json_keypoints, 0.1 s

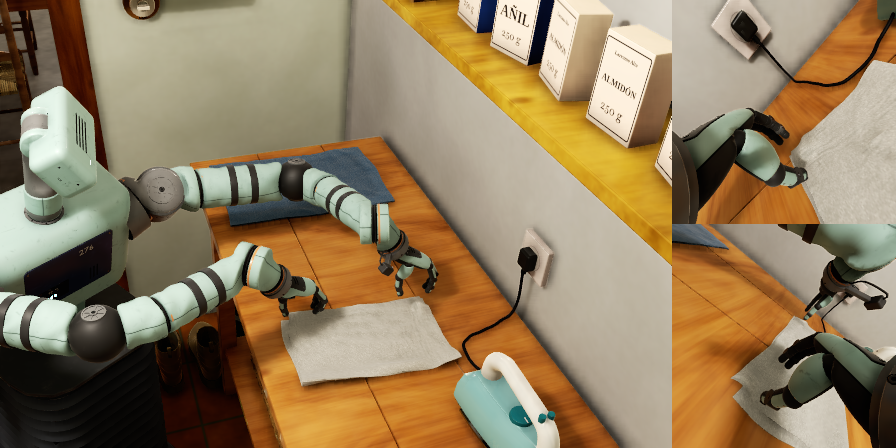R 465 293 912, -13 12 -98, 54 84 3, 46, tips 13 11 105, 18 69 105, 4 69 106. L 599 498 911, 0 -1 -100, -54 -84 1, 46, tips 13 -10 104, 18 -69 105, 4 -68 105. Camera 1198 -520 1924, -50 63 -59, 76 64 4
{"right": {"points": [480.4, 277.9, 1030.2, 446.9, 265.1, 911.1, 482.6, 320.0, 913.2], "thumb": [13.0, 10.6, 104.9], "index": [18.0, 68.5, 105.5], "middle": [3.6, 68.9, 105.5]}, "left": {"points": [598.9, 498.8, 1030.9, 580.5, 470.2, 911.1, 616.6, 525.7, 910.6], "thumb": [12.7, -9.7, 104.1], "index": [18.0, -68.8, 105.2], "middle": [3.8, -68.3, 105.2]}}

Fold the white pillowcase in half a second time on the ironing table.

{"right": {"points": [480.3, 278.7, 1033.2, 447.2, 265.6, 914.1, 482.8, 320.4, 916.1], "thumb": [13.1, 10.5, 104.9], "index": [17.9, 69.0, 105.6], "middle": [3.6, 69.0, 105.5]}, "left": {"points": [599.5, 498.8, 1033.8, 581.1, 470.5, 914.1, 617.2, 525.2, 913.5], "thumb": [12.7, -10.4, 104.1], "index": [18.1, -69.0, 105.0], "middle": [3.8, -68.4, 105.2]}}
